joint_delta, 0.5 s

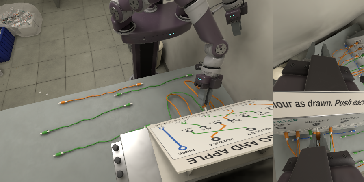R joints -34 54 -10 88 126 -37 -109, 592 44 1056, 57 -20 -79, 0 -97 24, 14. L joints 5 -11 4 145 121 -30 -84, 330 309 1160, 35 46 -82, 79 -62 -1, 25. Torso joints 780. Base. Camera 779 -281 1625, -48 9 -87, 25 97 -4

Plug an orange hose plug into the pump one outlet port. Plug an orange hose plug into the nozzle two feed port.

R517542486425555480420486 L500501500499500500501500
